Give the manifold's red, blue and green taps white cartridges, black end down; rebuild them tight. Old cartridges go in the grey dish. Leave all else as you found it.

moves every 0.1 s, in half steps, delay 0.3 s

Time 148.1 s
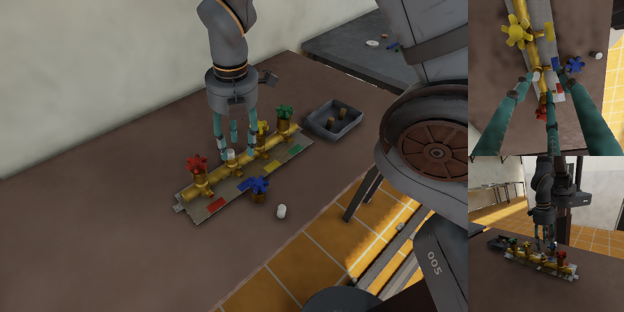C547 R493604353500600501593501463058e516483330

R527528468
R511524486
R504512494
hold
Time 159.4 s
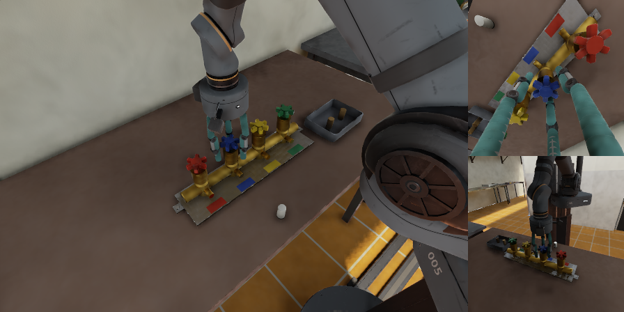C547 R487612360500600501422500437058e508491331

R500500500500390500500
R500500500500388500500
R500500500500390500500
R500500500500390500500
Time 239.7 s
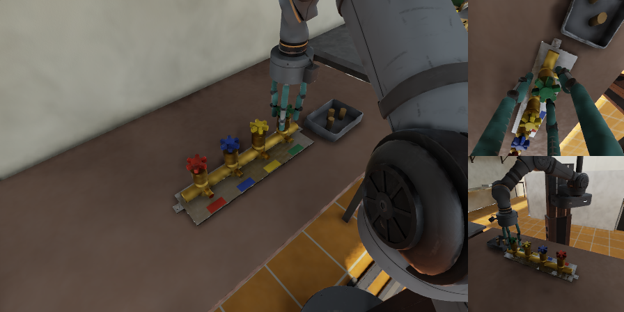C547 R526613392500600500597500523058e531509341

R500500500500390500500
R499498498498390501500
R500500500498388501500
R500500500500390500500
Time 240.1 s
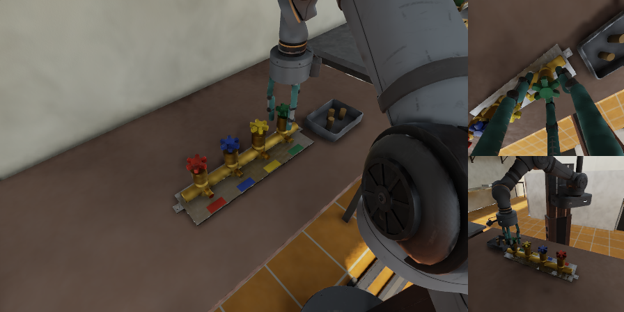C547 R526613392500600500564500577058e531507342

R500500500500390500500e501494502
R500500500500390500500
R500500500498388501500
R500500500498388501500
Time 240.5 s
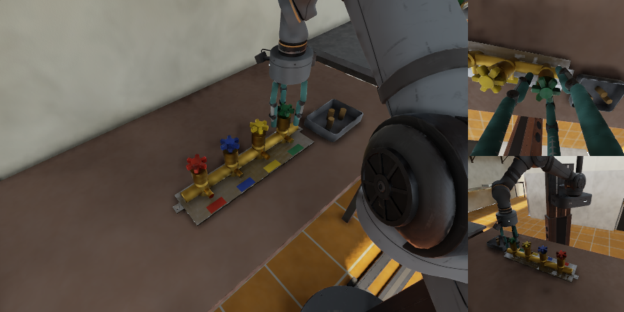C547 R526613392500600500486500599058e531505344

R501500502500390500500
R500500500500390500500
R500500500500390500500
R500500500498390501500
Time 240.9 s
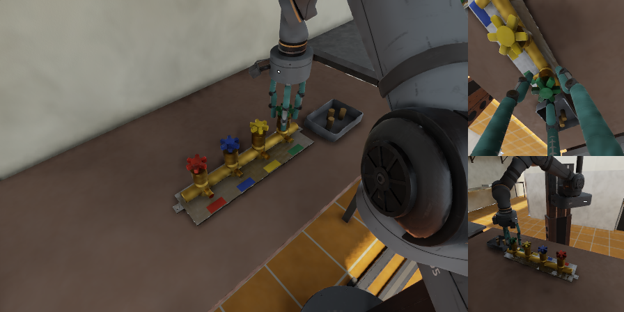C547 R526613392500600500417500556058e532503345

R500500500498390501500
R500500500500388500500
R499500498500390500500
R500500500500390500500
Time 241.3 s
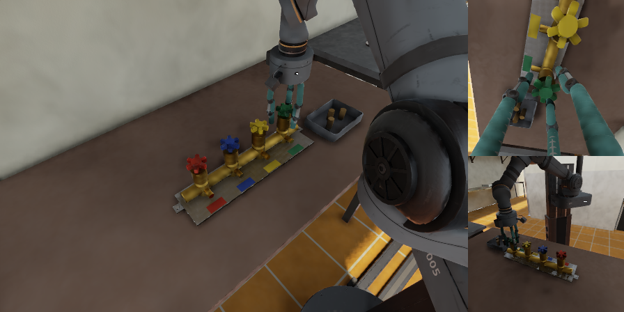C547 R526613392500600500403500477058e532501347

R500500500500390500500
R500500500499388498500
R500500500499390498500
R500500500498390501500e503496503
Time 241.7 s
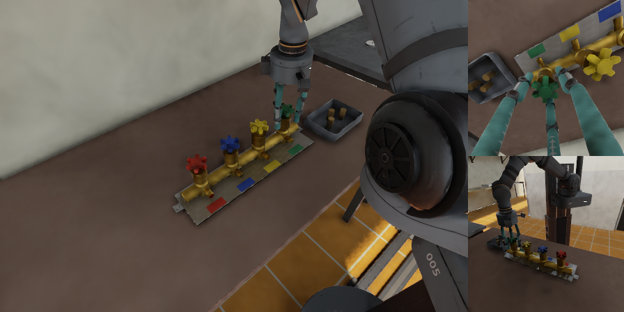C547 R526613392500600500451500413058e533499348

R500500500498398501500
R500500500500414500500
R500500500500448500500
R500500500500482500500
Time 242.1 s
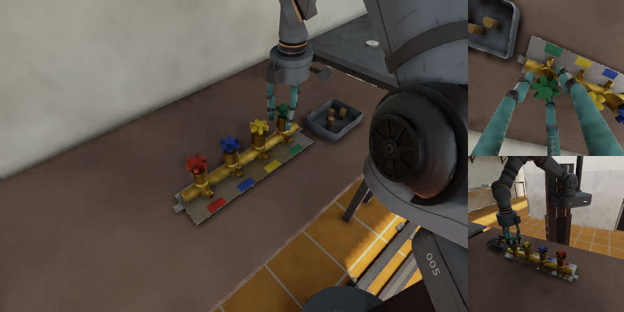C547 R526613392500600500532500405058e534498350

hold
hold
R500500500500502500460
R500500500500500500460
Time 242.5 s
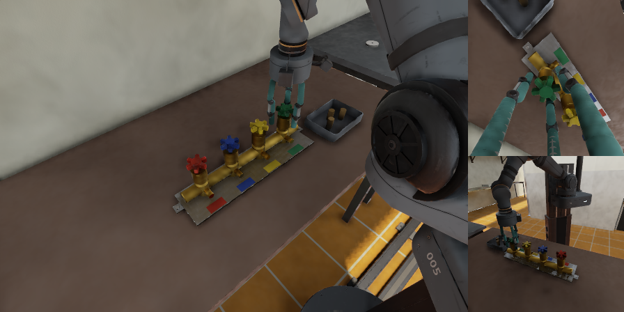C547 R526613392500600500567500426058e534497350

R500500500500500500460
R500500500500500500460
R500500500500500500460
R500500500500500500490
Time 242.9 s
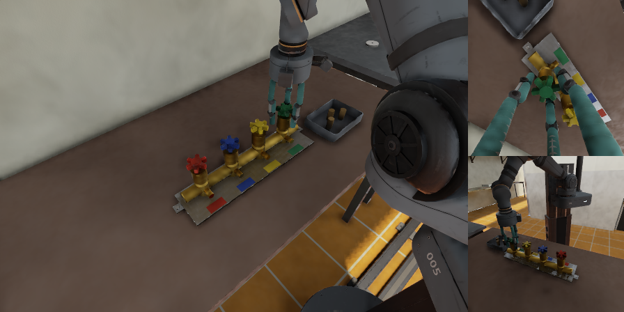C547 R526613392500600500567500426050e534497350

R500500500500500500490
R500500500500500500490
R500500500500520500500
R500500500500554500500
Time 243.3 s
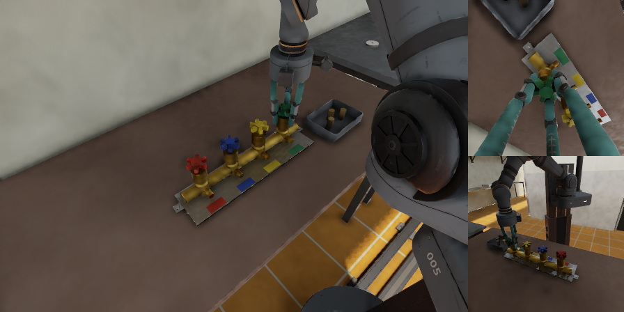C547 R526613392500600500567500426038e534497350

R500500500500584500500
R500500500500602500500
R500500500500608500500
R500500500500610500500
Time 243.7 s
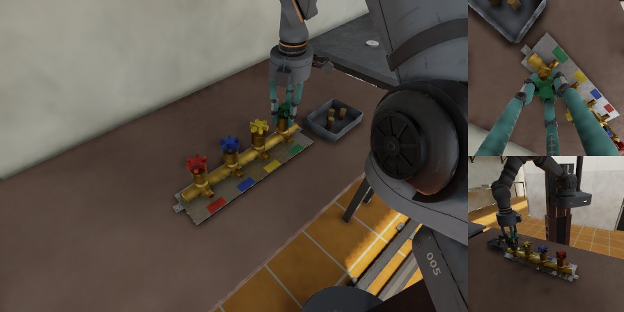C547 R526613392500600500552500415038e534498350

R500500500500610500500
R500500500502610499500
R500500500502612499500
R500500500502612499500
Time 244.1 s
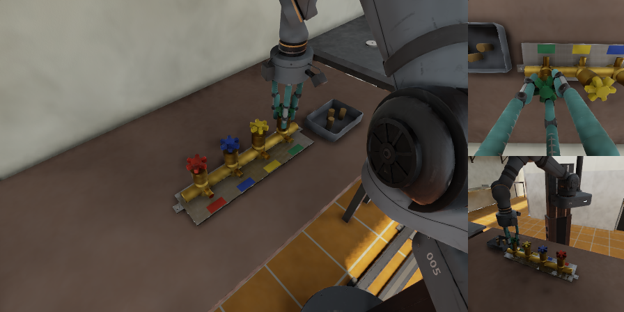C547 R526613392500600500476500403038e533499349

R500500500502610499500
R500500500502610499500
R500500500502610499500
R500500500502610499500
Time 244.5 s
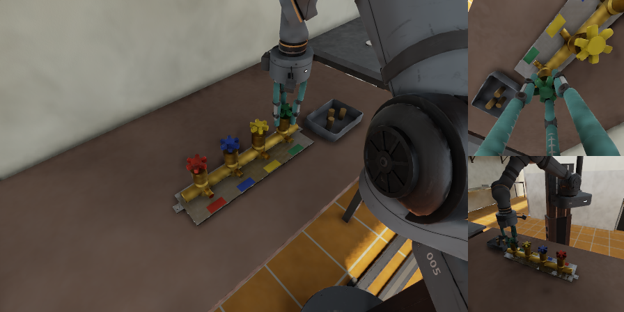C547 R526613392500600500412500453038e533501347

R500500500502610499500
R500500500502610499500
R500500500501612497500
R500500500501610497500
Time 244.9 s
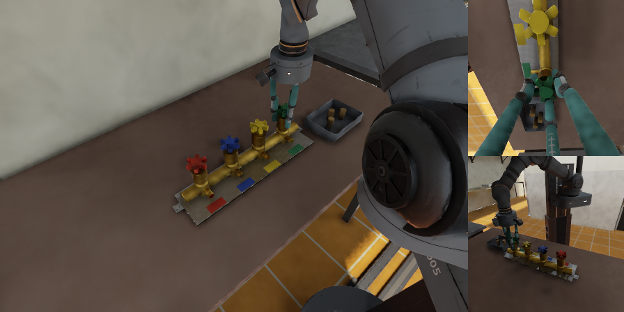C547 R526613392499600500406500533038e532503346

R500500500502610499500
R500500500500610500500
R500500500499612498500
R500500500499610498500e496514491
